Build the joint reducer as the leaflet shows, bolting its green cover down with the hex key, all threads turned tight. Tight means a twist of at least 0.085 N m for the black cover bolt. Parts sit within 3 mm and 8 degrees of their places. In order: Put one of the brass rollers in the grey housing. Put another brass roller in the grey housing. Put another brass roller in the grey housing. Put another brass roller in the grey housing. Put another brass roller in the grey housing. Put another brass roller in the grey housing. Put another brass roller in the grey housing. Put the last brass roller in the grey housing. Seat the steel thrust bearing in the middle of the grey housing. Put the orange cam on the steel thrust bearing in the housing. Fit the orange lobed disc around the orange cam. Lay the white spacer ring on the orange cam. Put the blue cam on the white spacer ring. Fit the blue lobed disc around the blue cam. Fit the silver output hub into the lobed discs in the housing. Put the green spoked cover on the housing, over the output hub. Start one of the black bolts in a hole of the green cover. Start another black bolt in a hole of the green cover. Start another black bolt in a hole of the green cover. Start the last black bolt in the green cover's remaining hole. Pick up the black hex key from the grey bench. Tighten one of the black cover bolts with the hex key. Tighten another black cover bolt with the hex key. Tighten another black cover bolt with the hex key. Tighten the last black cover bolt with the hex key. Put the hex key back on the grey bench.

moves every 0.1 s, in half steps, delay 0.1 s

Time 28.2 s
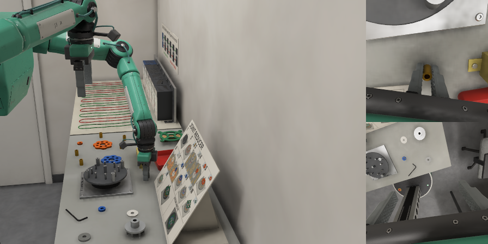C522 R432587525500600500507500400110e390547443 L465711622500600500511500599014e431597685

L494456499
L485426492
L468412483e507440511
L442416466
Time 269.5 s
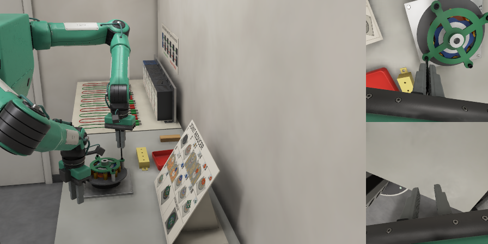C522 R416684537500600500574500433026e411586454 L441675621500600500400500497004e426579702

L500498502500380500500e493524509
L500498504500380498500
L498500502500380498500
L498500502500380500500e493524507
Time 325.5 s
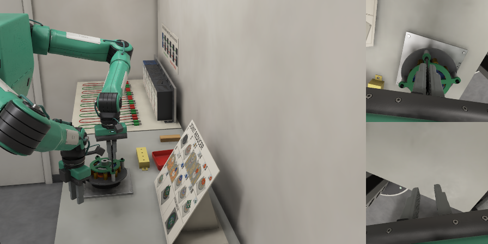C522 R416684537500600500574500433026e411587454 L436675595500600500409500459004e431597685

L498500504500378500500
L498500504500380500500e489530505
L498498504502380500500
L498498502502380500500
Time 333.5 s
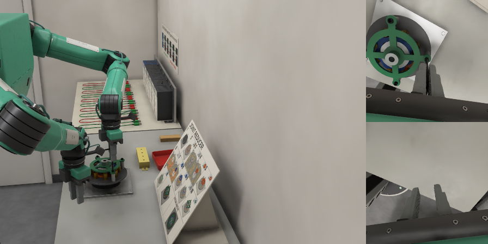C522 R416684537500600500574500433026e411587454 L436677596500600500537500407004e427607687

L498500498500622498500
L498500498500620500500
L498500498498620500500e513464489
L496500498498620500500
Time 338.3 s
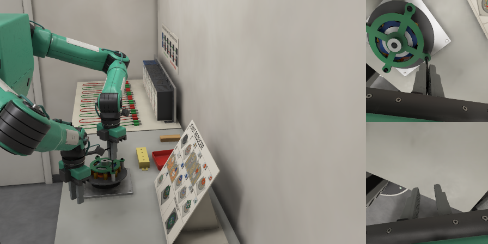C522 R416684537500600500574500433026e411587454 L436676596500600500580500440004e426609687

L498504502
L498506502
L496506500
hold
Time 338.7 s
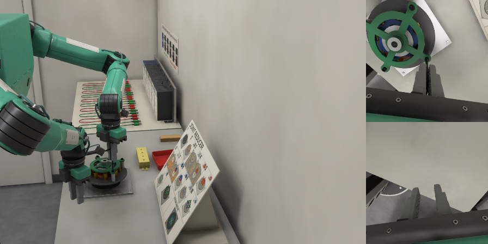C522 R416684537500600500574500433026e411587454 L436677596500600500581500441004e426609687

hold
L498500500498548500500
L500500500498598500500
L500500498500618500500
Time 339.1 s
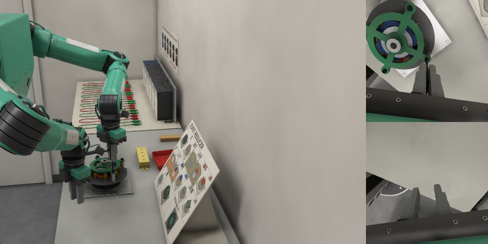C522 R416684537500600500574500433026e411587454 L436677596500600500572500431004e426609687

L500500498500620500500e517462488
L498500498500618500500
L498500498498620498500
L498500498498622498500
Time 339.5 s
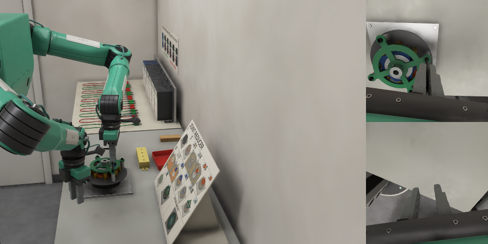C522 R416684537500600500574500433026e411586454 L436677595500600501494501400004e430601685

L496500498498622500500e513466489
L496500498500620500500
L496500498498618500500
L496500500498620500500
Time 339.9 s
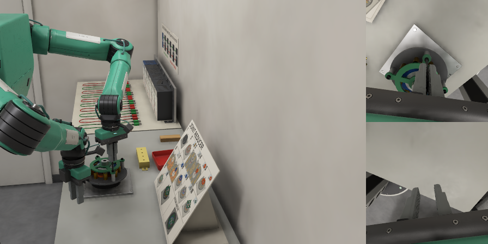C522 R416684537500600500574500433026e411587454 L436677595500600501413501451004e433592682

L494500501498620498500e509468487
L494500501498620498500
L496500500500620500500
L496500500500620500500
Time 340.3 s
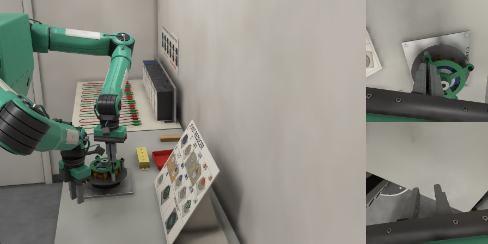C522 R416684537500600500574500433026e411586454 L435677595501600500403501526004e434587681

L496500502498620500500
L496500502498620500500
L496500502500620500500
L496500502500620500500e505474489
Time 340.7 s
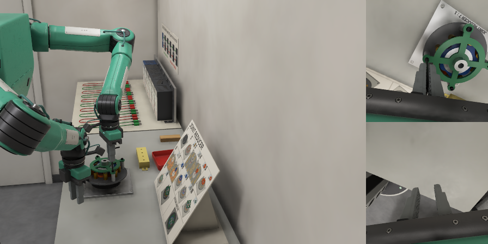C522 R416684537500600500574500433026e411587454 L435677595501600500459500591004e435582679

L498500504500620500500
L498500504500620500500
L498500504498618500500
L500500504498620500500
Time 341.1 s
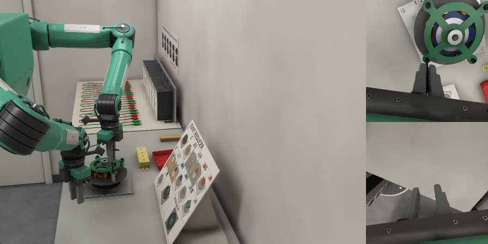C522 R416684537500600500574500433026e411586454 L435677596500600500554499584004e436576676

L500498502500614500500
L498492502500572500500e503484492
L498486502500518500500e500486498
L496486500500454500500e500500504
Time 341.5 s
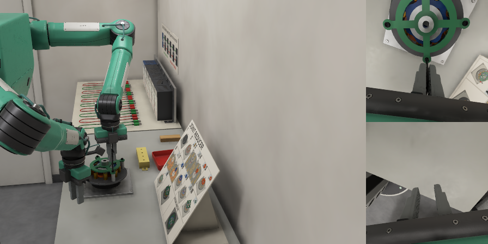C522 R416684537500600500574500433026e411586454 L435676596500600500594500535004e436572675

L494494501500406500500e499512508
L494498501500384500500
L496500500500380500500
L498498498500380500500
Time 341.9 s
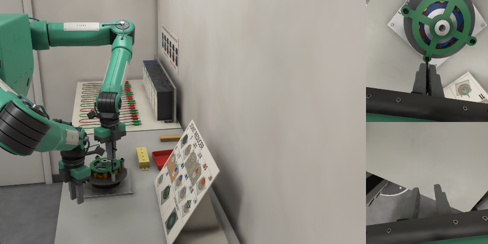C522 R416684537500600500574500433026e411587454 L435675596500600500551500586004e436576677

L498500498500382500500
L498498498500382500500e497522508
L498498500500380500500
L500498500500380500500
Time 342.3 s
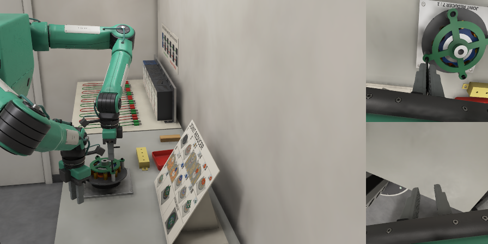C522 R416684537500600500574500433026e411587454 L435675595500600500467500594004e435581679

L500500500500382500500e496522504
L500500500500380500500
L500498500502380500500
L500498502500380500500
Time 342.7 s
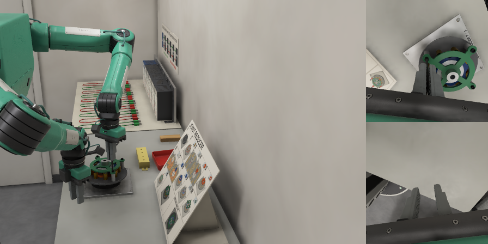C522 R416684537500600500574500433026e411587454 L435676595500600500410500544004e435584680

L502498502500378498500
L500498502500380500500e493526509
L500498504500382500500
L500500504500380500500
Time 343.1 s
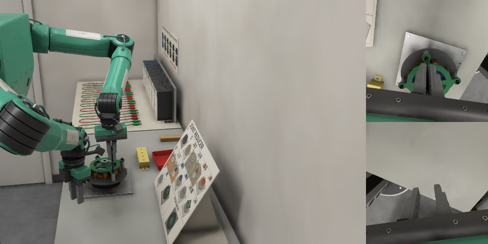C522 R416684537500600500574500433026e411586454 L436675595500600500414500449004e433592683

L500500504502380500500
L498500504502380500500e493526507
L498498504500382500500
L498498504500380500500
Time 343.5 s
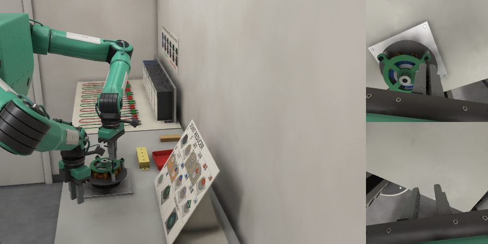C522 R416684537500600500574500433026e411587454 L436676595500600500485500401004e430598685

L496498504500380500500
L496498504500380500500e487532508
L496500504500388500500
L496500502500428500500
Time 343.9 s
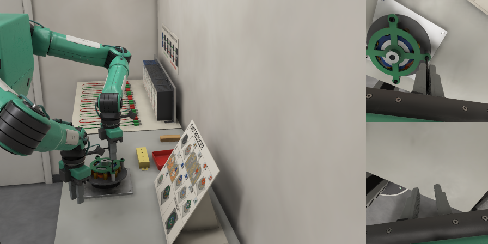C522 R416684537500600500574500433026e411587454 L436675596500600500558500418004e428604687

L496502502502474500500
L498504502
L498506502500500500500
L498506500
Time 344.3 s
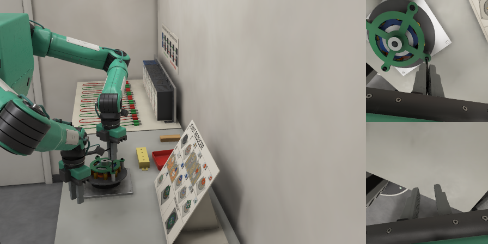C522 R416684537500600500574500433026e411586454 L436676596500600501581500441004e427607687

L498504502
hold
hold
L498500500500548500500
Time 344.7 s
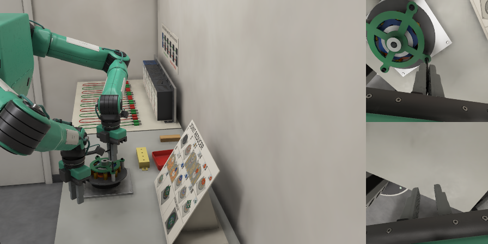C522 R416684537500600500574500433026e411586454 L436677596500600500581500441004e427607687

L500500500500598500500e515466492
L500500498498618500500
L498500498498620498500
L498500498500618498500
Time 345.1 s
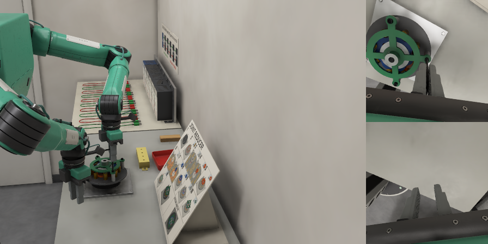C522 R416684537500600500574500433026e411587454 L436677596500600500526500404004e430600685

L498500498500618498500
L498500498498620500500e513464487
L496500498498620500500
L496500498500620500500
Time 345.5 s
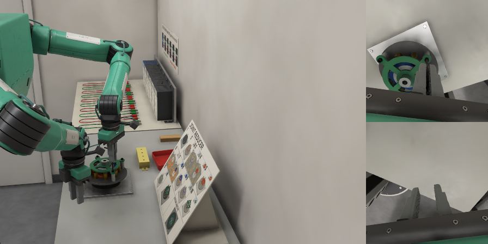C522 R416684537500600500574500433026e411586454 L436677595500600500452500412004e432595684

L496500498500618498500
L496500500498618500500
L496500500498618500500
L494500501498620500500e507474489
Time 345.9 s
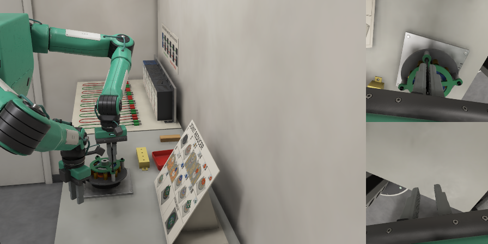C522 R416684537500600500574500433026e411586454 L436677595500600500402500481004e434589681

L494500501498620500500
L494500503500620500500
L496500502500620500500e505476489
L496500502498620500500
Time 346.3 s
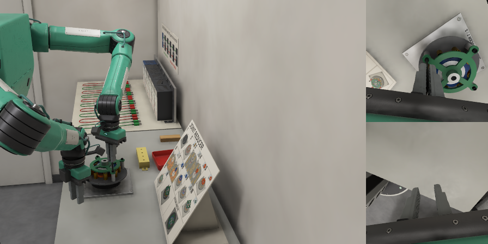C522 R416684537500600500574500433026e411586454 L435677595501600501430500572004e435582678

L496500504498620500500
L496500504498620500500e505474487
L498500504500616500500
L498500502500596500500
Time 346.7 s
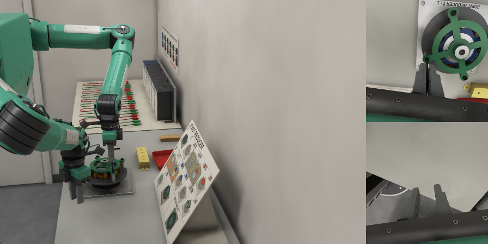C522 R416684537500600500574500433026e411587454 L435677596500600500501500600004e436578677

L498500502500572498500
L498500502500542498500
hold
L498500502500504500500
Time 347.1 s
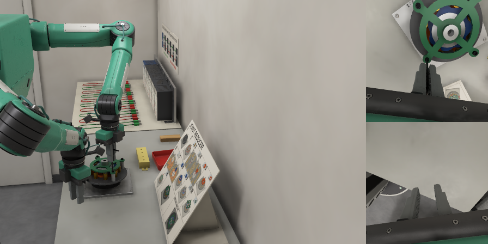C522 R416684537500600500574500433026e411587454 L435677596500600500551500586005e436575675

hold
hold
R508498517503500490500 L496500502500484500500
R518496536509500477500 L496498500500468500500
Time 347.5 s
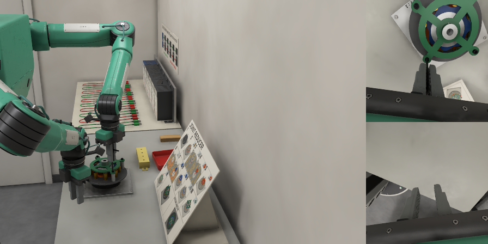C522 R417684538502600501574499433026e412587454 L435677596500600500549500587005e436575675

R529494559516500462500 L498488498498472500500
R536490572521500451500 L498478496496482500500
R542486584526500443500e507558525 L499478488492472505500
R542482586529500438500e505566530 L500488480489450511500
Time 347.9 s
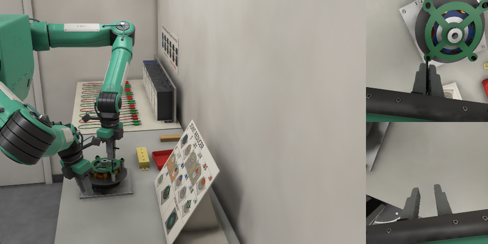C522 R424683549529595513572487432026e413593457 L435675595500600499535501594004e436575676

R531472583529498438500 L501496474484428518500
R516460573526498445500 L501502474483416524500
R504458552519500458500 L499498474483410528500
R498466532511502473500 L499498474486408534500e487540530
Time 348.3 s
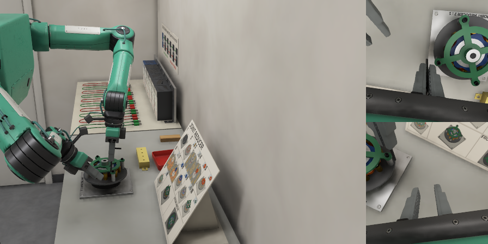C522 R429676565563571530564473428026e413608463 L436674589489598484480513597004e435581681

R498480516506500485500 L499498474488410540500e487538526
L499498474491412543500
L499498476495414547500
L499498476498414551500
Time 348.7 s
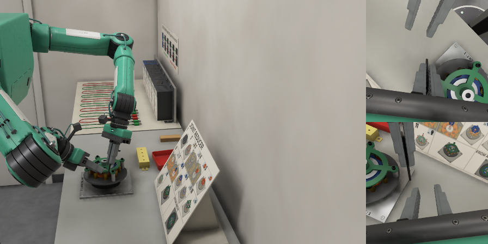C522 R429673568570564532561470427026e412612465 L436674583478591465421504562004e432589687

L499498474500418554500
L499500474500422558500e489538507
L499502474503428560500
L501502476504436558500
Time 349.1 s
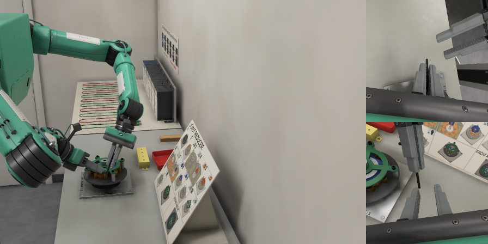C522 R429673568570564532561470427026e412612464 L436674578467579449406466507004e429597689

L500504478505454544500
L498506484503472528500
L499504492501488512500
L498500500500496504500
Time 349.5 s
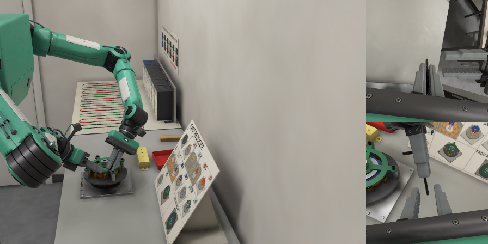C522 R429673568570564532561470427026e412612464 L437675573462571440422441480004e428604688

hold
hold
hold
hold
R511510507
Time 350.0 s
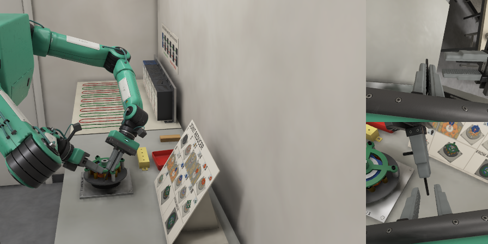C522 R429673568570564532561470427026e412612464 L437676573462570440422441479004e428604688

R521522512e514500515
R528526515
R524522513
R513512509
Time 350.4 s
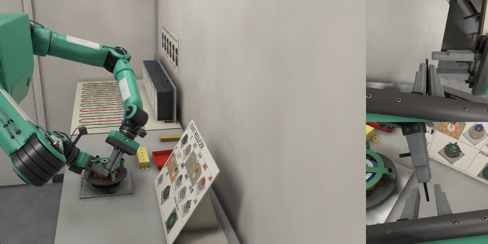C522 R435678571570564532561470427026e415613467 L437676573462570440422441479004e428604688

hold
hold
R498498500498500500474
hold
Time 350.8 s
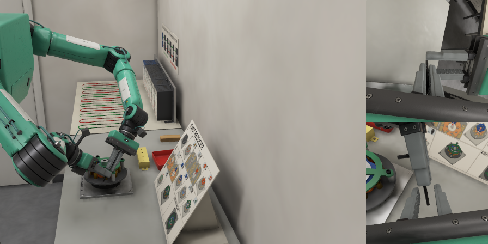C522 R435679571570564532561470427025e415613468 L436676573462570440422441479004e428604688

hold
L496500502
R498498500
R498498500500500498500
hold
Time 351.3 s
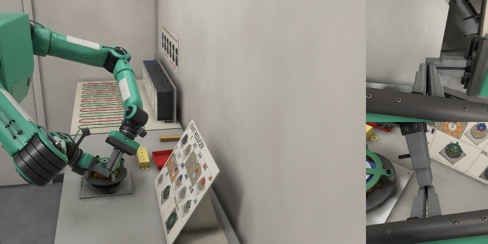C522 R435679571570564532561470427004e415613468 L437675573463570439422441479004e427604688

hold
L496500502502502500521
hold
hold
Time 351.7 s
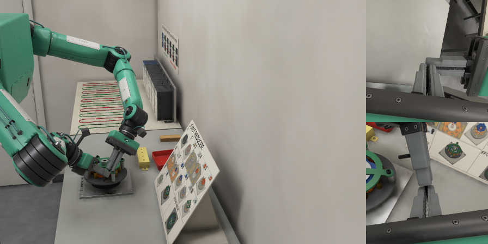C522 R435679571570564532561470427004e415613468 L437676573463571440422441479014e428604688

L498498500500500500500
L500494504
L506482515
L513468529
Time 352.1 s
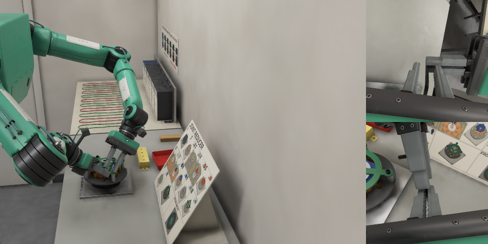C522 R435679571570564532561469427004e415613468 L437675574463571440422441479025e428604688

L519452544504500498500
L519442560508500495500
L507440580517500488500
R496498502500502502500 L494442595526502483505
